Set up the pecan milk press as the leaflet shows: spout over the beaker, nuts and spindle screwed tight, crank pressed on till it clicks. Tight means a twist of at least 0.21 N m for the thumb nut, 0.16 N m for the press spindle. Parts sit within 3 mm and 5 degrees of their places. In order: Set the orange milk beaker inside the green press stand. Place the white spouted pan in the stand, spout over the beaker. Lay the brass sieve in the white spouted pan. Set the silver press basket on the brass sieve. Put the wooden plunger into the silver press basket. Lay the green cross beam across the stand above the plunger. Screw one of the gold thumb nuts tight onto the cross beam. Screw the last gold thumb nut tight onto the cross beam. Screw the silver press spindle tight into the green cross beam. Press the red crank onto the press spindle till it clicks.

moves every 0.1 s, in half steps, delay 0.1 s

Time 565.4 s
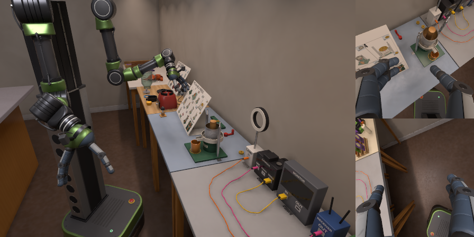C526 R434610380521586454402519491126t500425646i512574647m488574647e369588480 L517607565553582479462500408064t500541645i512460646m488460647e410588587

B554528473
B557529472
B559529471
B558529471
B556529472
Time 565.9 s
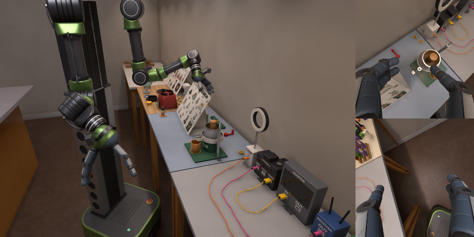C526 R452611378516586452402519501126t500425646i512574647m488574647e397588484 L554607553550582473452500412064t500541645i512460646m488460647e449588586

B553527474
B548525476
B541521479
B533518483
B524513488
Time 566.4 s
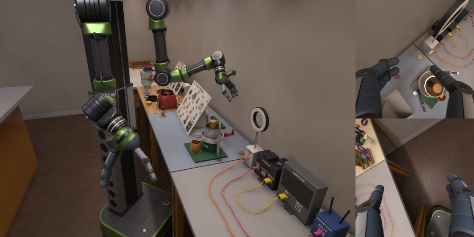C526 R464611375512586450402519508126t500425646i512574647m488574647e419588485 L579607542548583469446500416064t500541645i512460646m488460647e479588582

B515508493
hold
hold
L492500503500500500500t500501500m500499500 B500500500
L495520521505498507500t500509500i500491500m500491500
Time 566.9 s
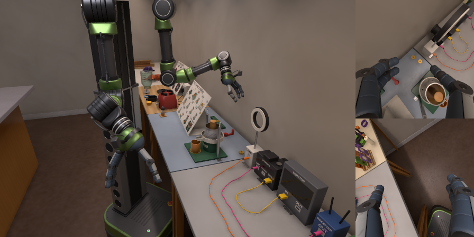C526 R465610374512586450402519510126t500425646i512574647m488574647e423588485 L581607540547582469445500417064t500541645i512460646m488460647e483588581

L503544542509496513500t500518500i500483500m500483500
L501570565517498517500t500524500i500476500m500476500
L495584579523500518500t500521500i500478500m500478500
L489590588529506517500
L484592592532510514500
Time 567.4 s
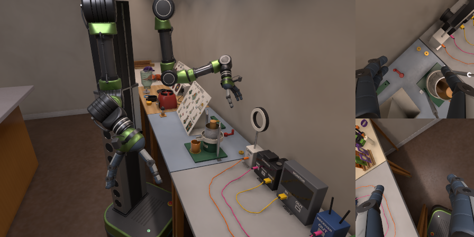C526 R466611374512586450402519510126t500425646i512574647m488574647e423588485 L581620552539590479445504417120t500569646i512432647m488432647e485588581

L484594592534516510500t500502500
L485596594537520508500
L484596596538522505500
L482592600537526504500
L479586603534528503500
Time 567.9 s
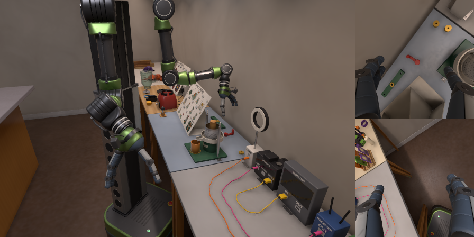C526 R466611374512586450402519510126t500425646i512574647m488574647e423588485 L578642574532595499432522430124t500571646i512430647m488430647e486588582

L475580608529532504500
L471570613527536503500
L471562618525538504500
L468556622521540505500
L468554622519540506500
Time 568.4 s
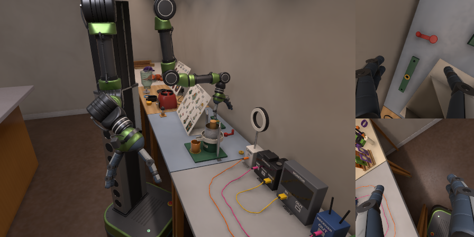C526 R466611374512586450402519510126t500425646i512574647m488574647e423588485 L572656598530595507416530455124t500571646i512430647m488430647e486588583

L467554616512538511500
L465554607509534516500
L465554590503526522500
L466552570498516526500
L477544543496508522500
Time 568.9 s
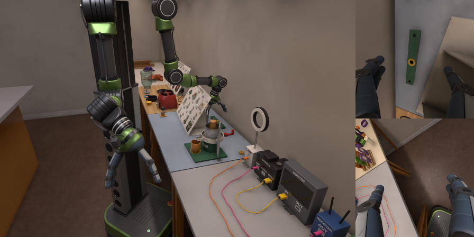C526 R466611374512586450402519510126t500425646i512574647m488574647e423588485 L566666616521598505406522473124t500571646i512430647m488430647e493587587

L486534522497504517500
L496522508
L498514501
hold
hold
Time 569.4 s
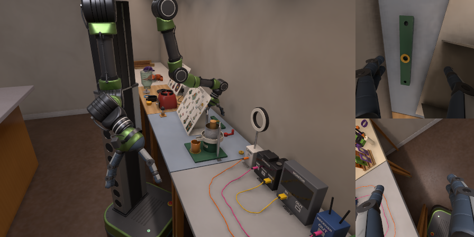C526 R466611374512586450402519510126t500425646i512574647m488574647e423588485 L565672618514599504404514474124t500571646i512430647m488430647e498586589

L498500501
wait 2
L497512500498500504500
L494526499497500510500
L493538497496500512500
L492540499496500512500
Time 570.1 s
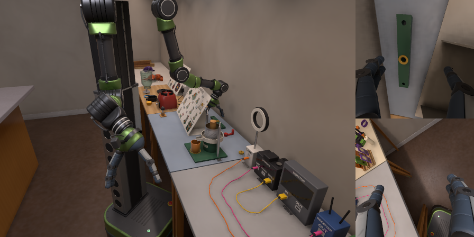C526 R466611374512586450402519510126t500425646i512574647m488574647e423588485 L564675618510599502404510474124t500571646i512430647m488430647e502585591

L493536497498500511500
L492528499497500510500
L494520499
L497514500
L497508500
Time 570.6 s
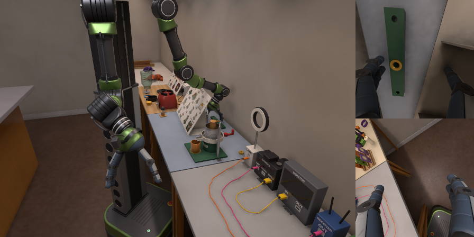C526 R466611374512586450402519510126t500425646i512574647m488574647e423588485 L563681618504600501404504474124t500571646i512430647m488430647e508583593

hold
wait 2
Lt500496500i500504500m500503500
Lt500495500i500505500m500504500
L498500501i500505500
Lt500496500i500504500m500504500
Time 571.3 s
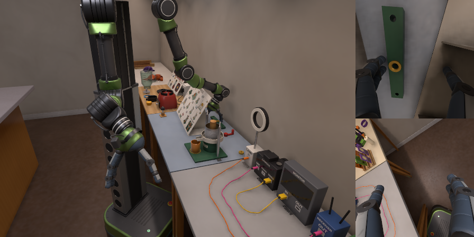C526 R466611374512586450402519510126t500425646i512574647m488574647e423588485 L563682618504600501404504474115t500566646i512435647m488434647e508583593

Lt500496500i500504500
Lt500496500i500505500m500503500
Lt500496500i500499500m500503500
Lt500496500m500503499
Lt500496500i500498500m500503500
Lt500496500m500499500
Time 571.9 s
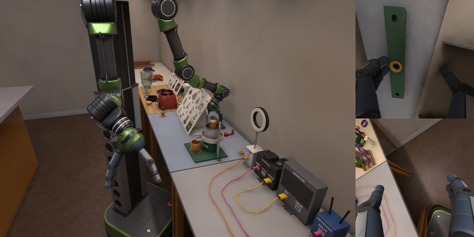C526 R466611374512586450402519510126t500425646i512574647m488574647e423588485 L563682618504600501404504474103t500557646i512436647m488438647e508583593

Lt500496500m500498500
Lt500496500
Lt500496500
Lt500496500
Lt500496500
Lt500496500
Lt500496500
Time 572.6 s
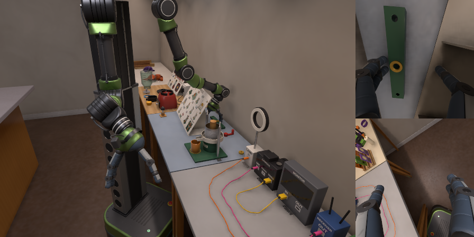C526 R466611374512586450402519510126t500425646i512574647m488574647e423588485 L563682618504600501404504474097t500551646i512436647m488437647e508583593

Lt500496500
Lt500495500
Lt500495500
Lt500495500
Lt500495500
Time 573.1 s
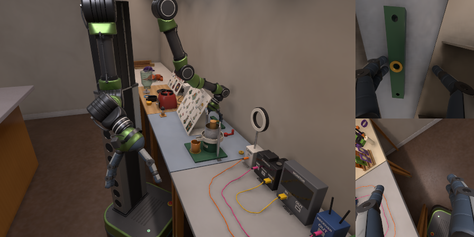C526 R466611374512586450402519510126t500425646i512574647m488574647e423588485 L563682618504600501404504474090t500543646i512436647m488437647e508583593

Lt500495500
Lt500495500
Lt500495500
Lt500495500
Lt500495500
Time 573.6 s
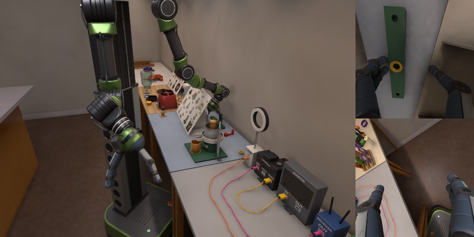C526 R466611374512586450402519510126t500425646i512574647m488574647e423588485 L563682618504600501404504474082t500536646i512436647m488437647e508583593

Lt500495500
Lt500495500
Lt500495500
Lt500495500
Lt500494500
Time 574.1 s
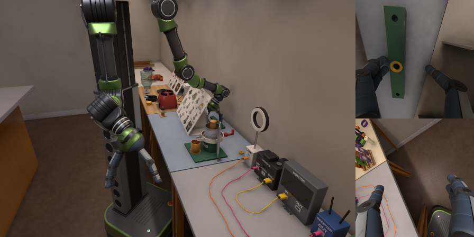C526 R466611374512586450402519510126t500425646i512574647m488574647e423588485 L563682618504600501404504474076t500529646i512436647m488437647e508583593

Lt500494500
Lt500494500
Lt500494500
Lt500494500
Lt500494500
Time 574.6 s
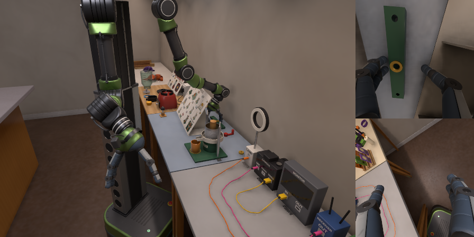C526 R466611374512586450402519510126t500425646i512574647m488574647e423588485 L563682618504600501404504474066t500520646i512436647m488437647e508583593

Lt500494500
Lt500494500
Lt500494500
Lt500494500
Lt500494500
